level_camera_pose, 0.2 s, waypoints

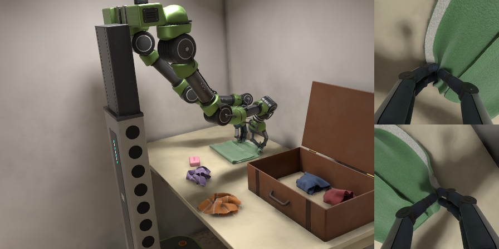R 326 765 1873, 13 99 7, 96 -11 -26, 0, tips 0 -8 146, 12 9 147, -12 9 147. L 244 792 2040, 4 100 2, -66 4 -75, 0, tips 0 9 146, 12 -6 147, -12 -7 147. Base. Camera 815, -3 31 95, 100 9 0
R581691718513599507596489474000t500500500i500500500m500500500 L561698760504600502434504425000t500500500i500500500m500500500 B500500500

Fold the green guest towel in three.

R580689718517598509596486474000t500517492i500486493m500486493 L559693760517598508441516421000t500483492i500512494m500513494
